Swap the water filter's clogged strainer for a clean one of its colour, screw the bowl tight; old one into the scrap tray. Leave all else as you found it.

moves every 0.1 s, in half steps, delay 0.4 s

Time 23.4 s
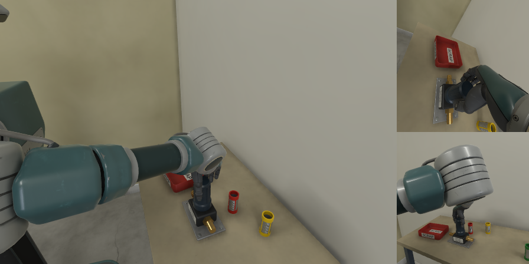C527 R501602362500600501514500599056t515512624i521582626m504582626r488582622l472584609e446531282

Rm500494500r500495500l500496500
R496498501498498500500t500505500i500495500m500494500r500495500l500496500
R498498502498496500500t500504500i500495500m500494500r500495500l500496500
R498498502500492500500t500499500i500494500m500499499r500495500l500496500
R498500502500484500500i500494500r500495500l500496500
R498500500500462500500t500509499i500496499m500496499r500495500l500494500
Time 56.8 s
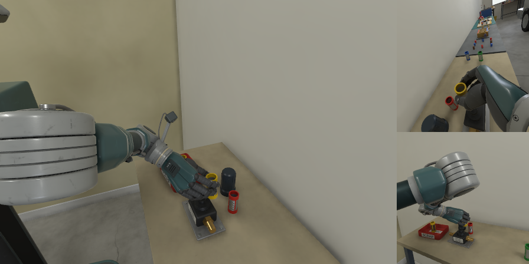C527 R504594361575560527534500406025t516526624i521565625m504566625r487560622l473562609e456531301

hold
hold
R500500502498500502500
R502504502495500505500
R502508502495500509500
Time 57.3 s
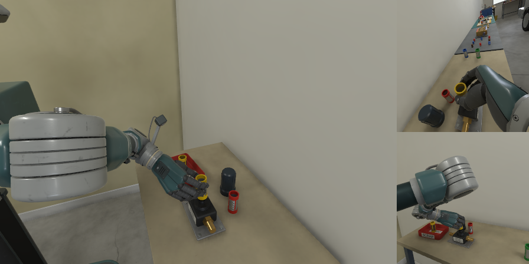C527 R500598362575560527534500406025t516526624i521565625m504566625r487560622l473562609e457533302

R500510502495500507500
R498510502
R498512502
R498512502e502500502
R498512502
R498510502
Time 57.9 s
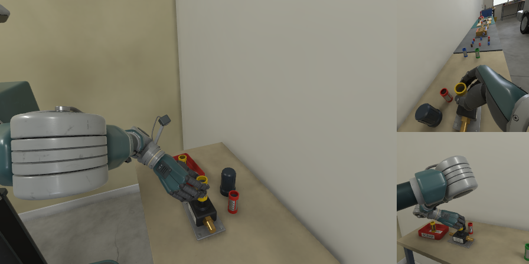C527 R501600362572565525534499406025t516526624i521565625m504566625r487560622l473562609e457533303

R496512499
R498510500t499514497
hold
R498498502
hold
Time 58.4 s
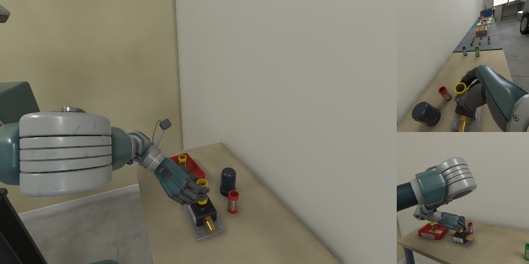C527 R501603362572565525534498406025t516526624i521565625m504566625r487560622l473562609e458534305

hold
hold
hold
hold
Rt499508498i500495499m500497499
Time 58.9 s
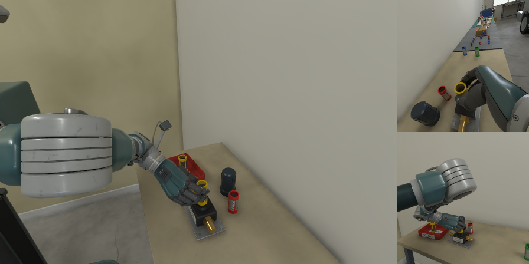C527 R501603362572565525534498406026t516525625i521565626m504567625r487560622l473562609e458534305

Rt500501500i500499500m500499500r500499500
Rt500499500i500501500m500501500r500501500l500501500
Rt500499500i500502500m500502500r500502500l500502500
Rt500499500i500502500m500502500r500503500l500503500
Rt500498500i500503500m500503500r500503500l500503500
Rt500494500i500508500m500507500r500510500l500511500
Rt499489500i500513500m500512500r500516500l500513500
Rt499486500i500515500m500515500r500521500l500517500
Rt500490500m500510500
hold
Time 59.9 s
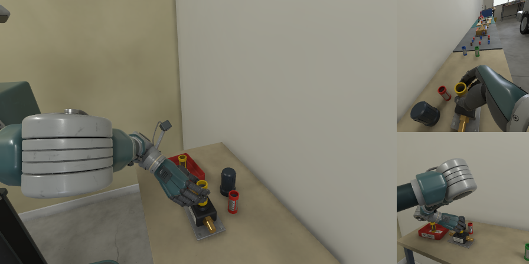C527 R501603362572565525534498406035t516521625i521570626m504571625r487565622l473568609e458534305

Rl500502500
Rl500502500
Rl500502500
Rl500502500
Rt500501500
hold
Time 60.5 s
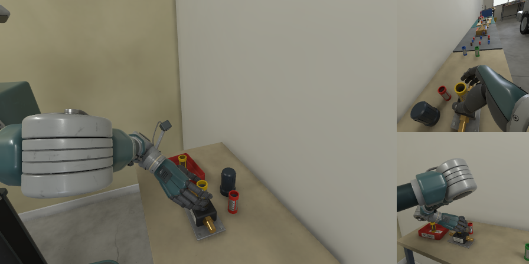C527 R501603362572565525534498406063t515508625i521585626m504585625r487586622l473588609e458534305

R496498499
R492488499498498500500
R484468496496494501500
R477448495493488505500
R474434496489482508500
R483440506484476512500
R503460519480470513500
R520486529478468515500
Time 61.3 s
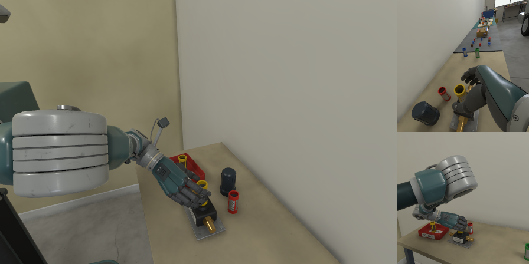C527 R499598361570566526538497408062t515508625i521585626m504585625r487586622l473588609e456531302

R530502533478468515500
R533508537480468515500
R533508537480468515500
R533508537480468515500
R533508535478466513500e503488521
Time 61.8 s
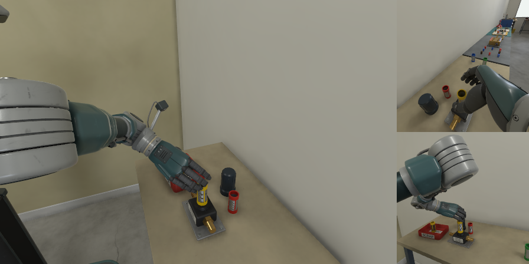C527 R500591365554579530560488421062t515508625i521585626m504585625r487586622l473588609e452522298

R533510537478466513500
R533510537480468513500
R533510539480468515500e512516516
R533510537480468515500e514524516
R533510537478468515500e514518526
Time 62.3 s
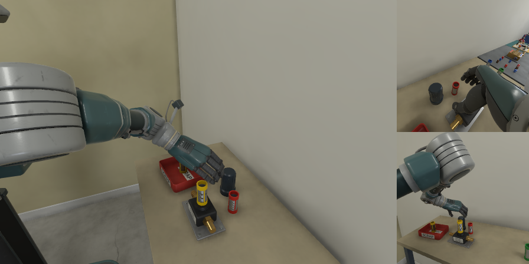C527 R508593374535590527582485444062t515508625i521585626m504585625r487586622l473588609e453520303

R533510539478468513500
R533510539478468513500
R531510539480468515500
R529510535482470514500
R526508532484472512500
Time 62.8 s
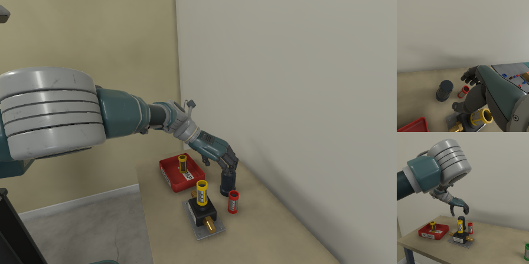C527 R517597383516597516595489471062t515508625i521585626m504585625r487586622l473588609e456523310

R520506527484476510500
R515504520489484507500
R508504513493490503500
R501502506
R498500502498498500500
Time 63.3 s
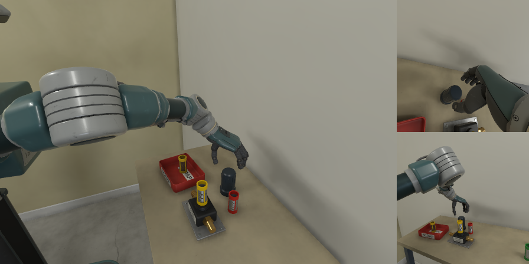C527 R524599391502600503600498497062t515508625i521585626m504585625r487586622l473588609e459525320

hold
R498498502
R498500502m500498500r500499500l500498500
R495514493t500501500m500499500r500498500
R492536483t500506500i500498500m500498500l500498500
R494556483t500502500
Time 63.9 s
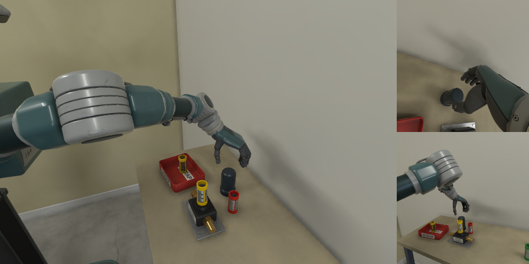C527 R525600392500600500600500502062t515508625i521585626m504585625r487586622l473588609e459526323

R497566492t500503500m500498500
R496560501t500499500m500499500
R497546504
R498524502
R496510499
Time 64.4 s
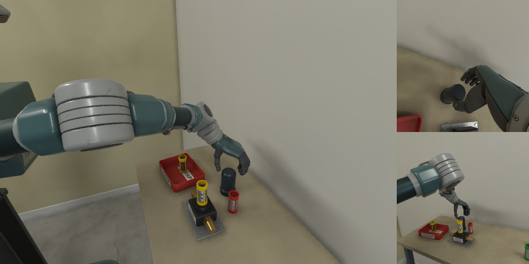C527 R525610389500600500600500502057t515512625i521583626m504583626r487584622l473585609e460531321

hold
hold
hold
Rt500504500i500496500m500495500r500496500l500496500
Rr500495500
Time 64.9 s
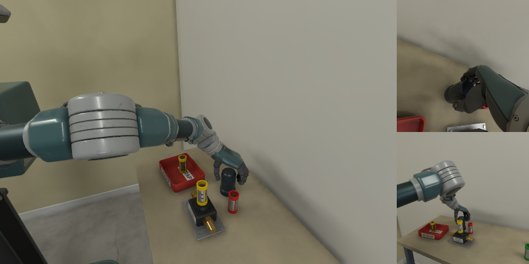C527 R525616390500600500600500502057t515511625i521583626m504583626r487584622l473585609e461534322

R498498502i500496500m500495500r500495500l500496500
Rt499504500i500494500m500495500r500495500l500496500
Rt499504500m500494500r500494500l500496500
Rt500499500i500494500m500498500r500494500l500496500
Rt500504499i500497499m500498499r500493500l500494500
Rt502522496i499490498m500495498l500494500
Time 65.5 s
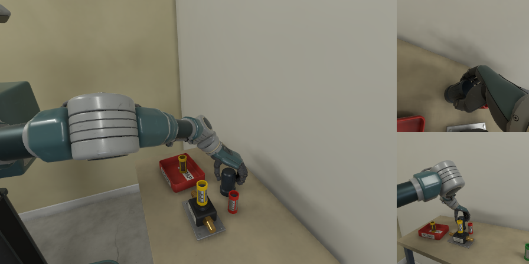C527 R525616390500600500600500502047t515515625i521578626m504577626r487578622l473580609e461534322

Rt503538489i499483495m500491497
Rt504543485i499478494m500488496
R498490502500498500500t504540486i499477494m500487496
R498468502500494500500t504540486i499474493m501484496r500498500l500498500
R498442502500488500500t503534489i499477494m501485496
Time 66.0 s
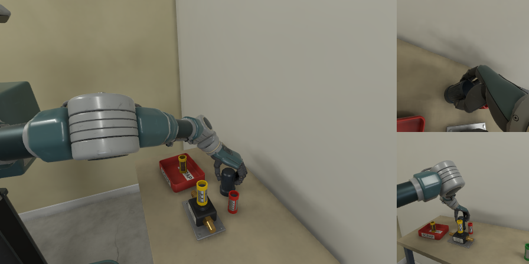C527 R525616390500600500600500502042t515518624i521575625m504575625r487569622l473572609e461534322

R498418502500484500500t502528492i499481496m501487497e487458480
R496402499500480500500t503530491i499480495
R496392499500478500500t503535488i499478494m501486496
R491394495500474500500t504539486i499476493m501485495
R482402481500468500500t504540485i499474493m501484495
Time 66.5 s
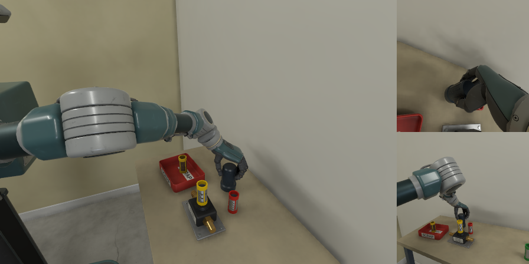C527 R525607390500600500600500509042t515519624i521575625m504576626r487567622l473569609e460529319

R468418469500464500500
R458438458500462500500
R451460449500462502500
R446478442500462502500
R442490439500462500500
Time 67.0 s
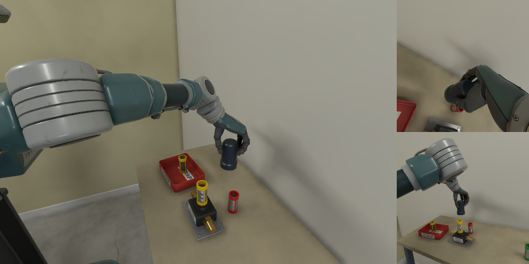C527 R522582386501600500594500533041t515519624i521575625m504576626r487567622l473569609e454520308

R442494439500462500500
R445498444500466502500e462522428
R452502453500470502500
R461508464500478502500
R477518478500486500500
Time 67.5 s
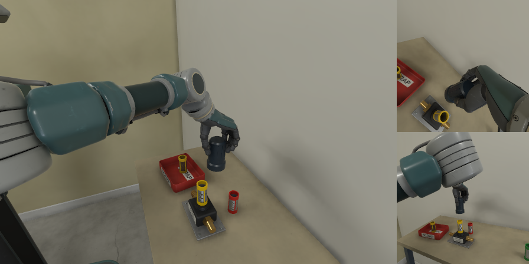C527 R509576371501600500579499562041t515519624i521575626m504576626r487567622l473569609e446523286

R487522490t503534489i499477494m500485496
R494516499t502528492i499481495m500487496
R498504502500500502500
Ri499481496
hold
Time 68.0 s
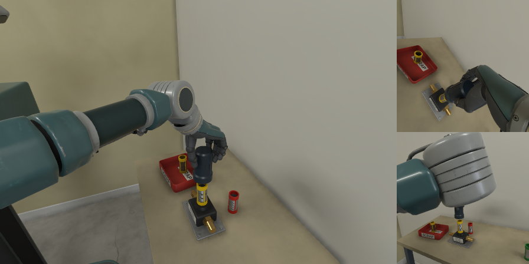C527 R501579363500600500567500574041t515519624i521575626m504576626r487567622l473569609e440528276

hold
R496512501500500498500
R496532501
R496552499498500498500
R496562499
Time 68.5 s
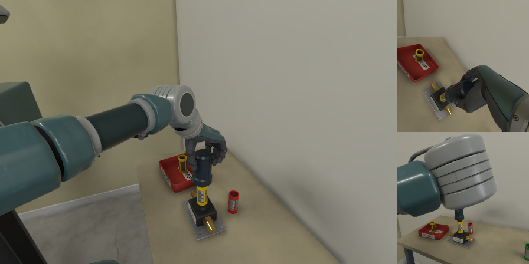C527 R501580363499600500567500574042t515519624i521575626m503575625r487567622l473569609e440528276

R496562501498500498500e506516501
R496556501e506514501
R496542501e504510501
R496532501500500498500
R496518501
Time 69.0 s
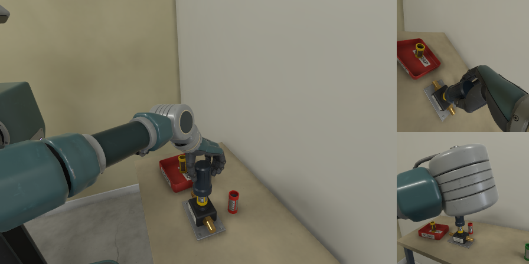C527 R501593363501600499567500574042t515519624i521575626m503575625r487567622l473569609e441532275

hold
hold
hold
hold
R498500502
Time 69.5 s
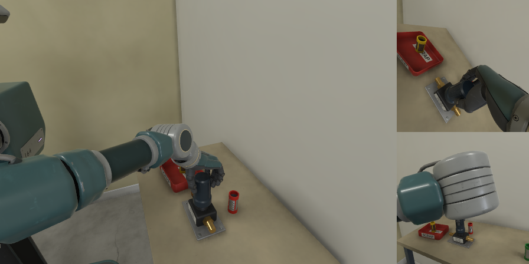C527 R501600363502600499567499574042t515519624i521575626m503575625r487567622l473569609e442534276

R498504502
R497508504
R495510503
R496510501
R496510501
R498508502
Rt502533490i500479495
R498498502t502537488i500477494m501486496
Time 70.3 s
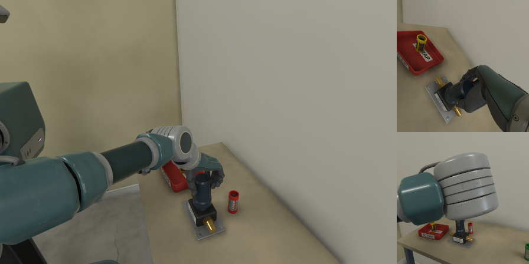C527 R501602363502600499567499574042t515519624i521575626m503575625r487567622l473569609e442535276

hold
hold
Rt503537488
hold
hold
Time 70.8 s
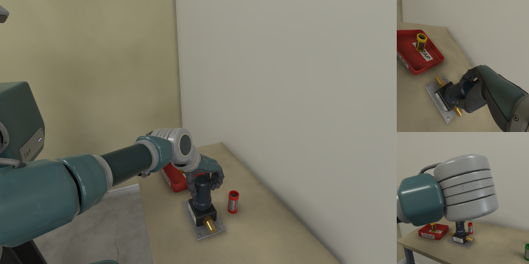C527 R501602363502600499567499574041t514519624i522574626m504575625r487567622l473569609e442535276

R498500502500510502500t504541486i498475493m501484496
R497500504501526504500
R497500504500546502500t504537488i498477494m500485496
R500500502500566500500t505530492i499482496m500487497
R500500502498588500500t505529492e524506530
R501500504500604500500t505531491i499481495m501487496
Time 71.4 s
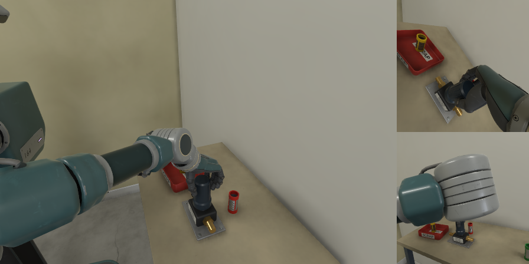C527 R501602363501600500570499571041t513519624i522574626m504575626r487567622l473569609e443534276

R501500504500610500500t505535489i499479494m501486496
R501500504500612500500t505539486i499477493m501485495
R502500502500612500500t506541485i498476493
R502500502500612500500i498476493e540486601
R502500500500612500500
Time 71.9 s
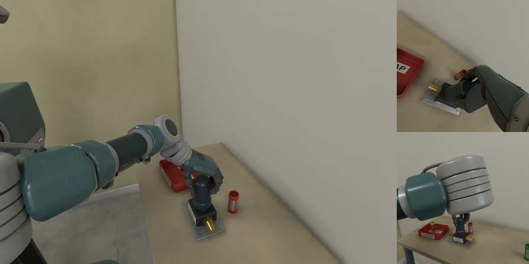C527 R501602363500600500599500511041t514518624i522574626m504575626r487567622l473569609e449534286

R500498500498614500500
R500500500500614502500e521502590
R500500500500612502500e514490587
R498500498500612500500e507486578
R498498498500612500500
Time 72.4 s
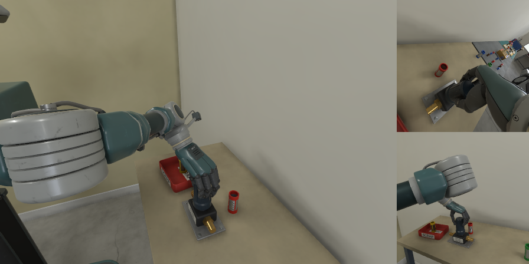C527 R502602363501600500566500425041t513518624i521574625m504575625r487567622l473569609e459533309

R498498498500612500500e509526548
R498500498502612500500
R498500500500614498500t508541485m500484495
R496498499502614498500
R496500499502612500500
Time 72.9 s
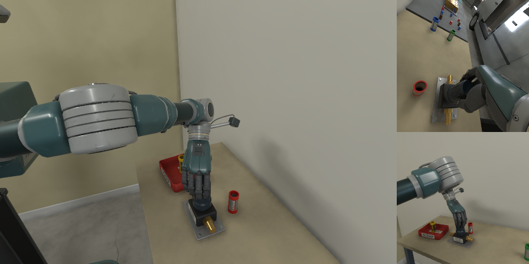C527 R502603362500600499475500403041t513519624i521574625m504575625r487567622l473569609e461533325

R496500499502612500500e500520470
R496500499502612498500
R496500499500614498500
R496500501502614498500
R496500501502610498500
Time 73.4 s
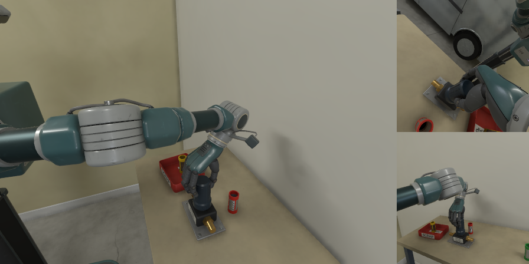C527 R502603362500600499406500465041t515519624i521574626m504575625r487567622l473569609e462541324

R496500501502596498500
R496500501502576498500
R496498501502546498500
hold
hold
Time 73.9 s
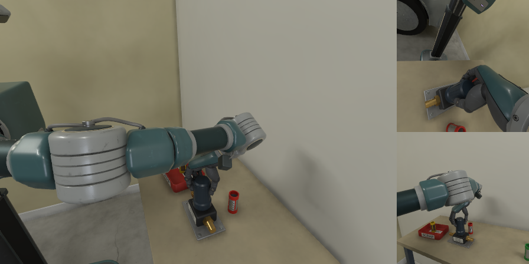C527 R501603362500600499417501555041t515519624i521574626m504575625r487567622l473569609e459541303

hold
R498500502t503522495i499487497m500492498
Rt499500500i500499500m500499500
R498500502500498500500t500499500i500501500m500501500r500501500l500501500
R499500504500496500500t500499500i500501500m500502500r500502500l500502500
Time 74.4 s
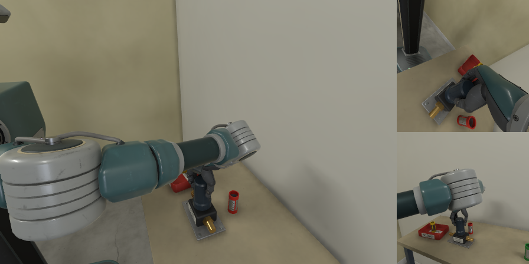C527 R501603362500600500435500576041t515519624i521574626m504575625r487567622l473569609e456540297

R499500504500492500500t500499500i500502500m500502500r500503500l500503500
R500498502500484500500t500498500i500502500m500503500r500504500l500504500
R498498502500462500500t500492500i500508500m500507500r500512500l500513500
R498498502500440500500t500494500i500506500m501505500r500512500
R499498504500416500500t500497500i500503500m501502500
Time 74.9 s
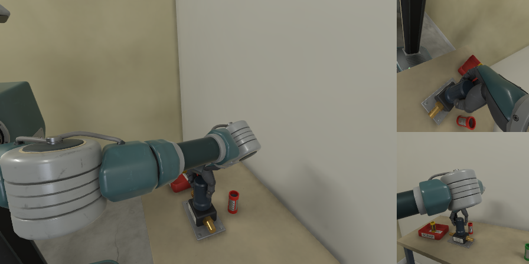C527 R501603362500600500433500574047t515516624i521577626m503578625r487569622l473571609e457540299

R500498502500400500500t500501500i500499500m501499500
R500498502500390500500m500499500
R498498502498388500500
R498498502498386500500t500501500e504482569
R500498502500386500500e498464554
